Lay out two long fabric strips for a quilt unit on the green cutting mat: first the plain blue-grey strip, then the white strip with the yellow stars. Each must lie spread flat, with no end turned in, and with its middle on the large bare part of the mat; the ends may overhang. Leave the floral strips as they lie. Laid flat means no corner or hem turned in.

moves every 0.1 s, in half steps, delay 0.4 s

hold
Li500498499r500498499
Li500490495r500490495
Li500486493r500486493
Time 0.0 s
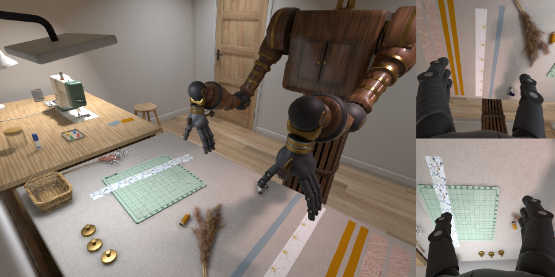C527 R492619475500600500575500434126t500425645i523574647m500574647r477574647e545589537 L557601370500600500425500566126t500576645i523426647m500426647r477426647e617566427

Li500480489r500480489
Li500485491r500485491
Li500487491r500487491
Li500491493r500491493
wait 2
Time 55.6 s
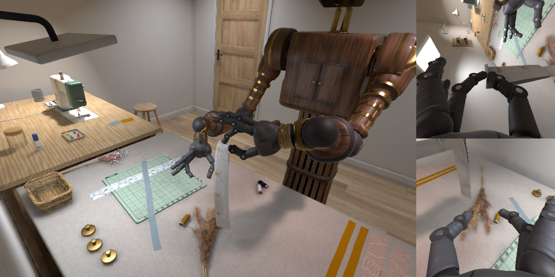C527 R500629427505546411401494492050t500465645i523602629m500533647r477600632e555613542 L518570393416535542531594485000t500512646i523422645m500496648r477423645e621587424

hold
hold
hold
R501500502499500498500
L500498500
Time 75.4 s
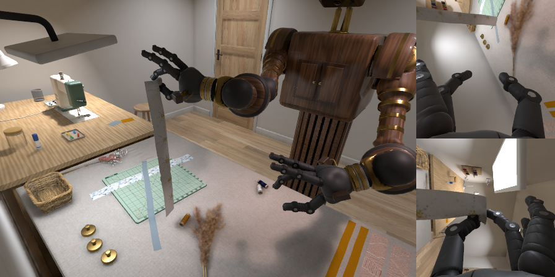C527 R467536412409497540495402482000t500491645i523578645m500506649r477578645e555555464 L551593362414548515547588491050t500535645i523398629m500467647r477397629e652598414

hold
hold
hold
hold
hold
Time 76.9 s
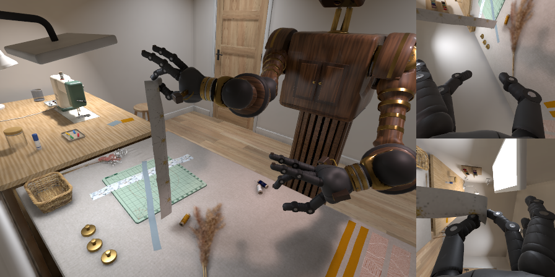C527 R467536412409497540495402482000t500491645i523578645m500506649r477578645e555555464 L551593362414548515547588491050t500535645i523398629m500467647r477397629e652598414

hold
hold
hold
hold
hold
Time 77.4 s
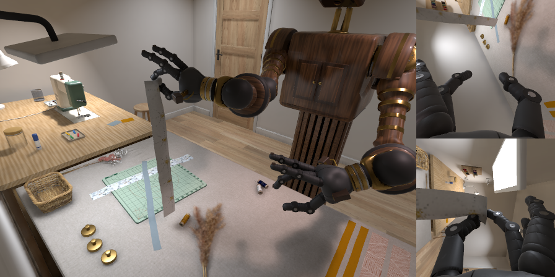C527 R467536412409497540495402482000t500491645i523578645m500506649r477578645e555555464 L551593362414548515547588491050t500535645i523398629m500467647r477397629e652598414

hold
R501502502501500504500 L506502500499498498500
R499508502500500508500 L511504501501496498500
R497512503501500510500 L515504502501496496500
R496512501501500512500 L517504501501496496500
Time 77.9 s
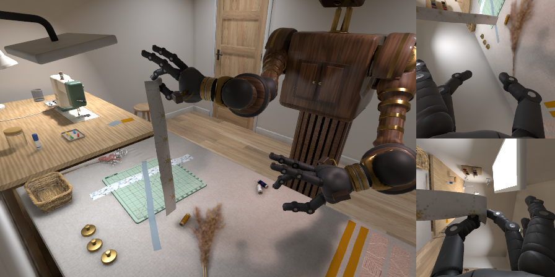C527 R467536412409497540495402482000t500491645i523578645m500506649r477578645e555555464 L551593362414548515547588491050t500535645i523398629m500467647r477397629e652598414

R496516501504500513500 L519506501501494496500
R495518504504500513500 L521506502500492494500
R495518505502500514500 L522506504500490494500
R494518508501500512500 L524506504500490494500
R491520513501500510500 L526508503500490494500
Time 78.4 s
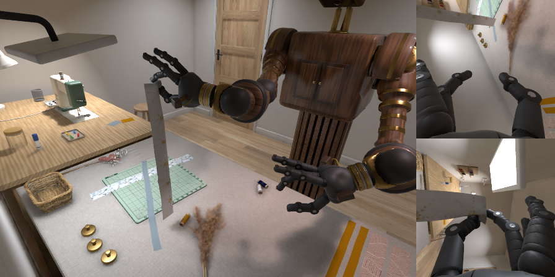C527 R466539412409489540503402481000t500491645i523578645m500506649r477578645e555558466 L555595362415551512551586494050t500535645i523398629m500467647r477397629e655600415

R490522517501502510500 L525508501500488494500
R488526524502504508500 L526508503502488493500
R486530531501504504500 L526508503502488493500
R483534536501506502500 L526510503502488493500
R483534542498508501500 L528508503500488494500
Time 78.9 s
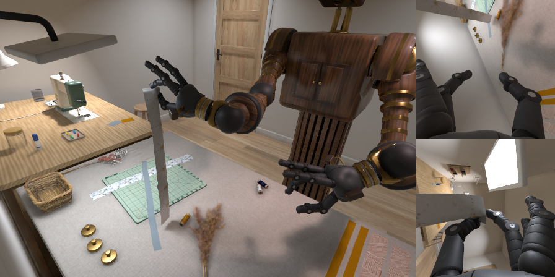C527 R464544414411478540514403479000t500491645i523578645m500506649r477578645e554562468 L562597362417556504556583499050t500535645i523398629m500467647r477397629e661603417

R484540548497508497500 L528508505500488494500
R488548553498508494500 L526508503500488494500
R488556561498510492500 L526510503500488494500
R488562570497510490500 L526508503500488494500
R490566575497510488500 L526508503500488494500
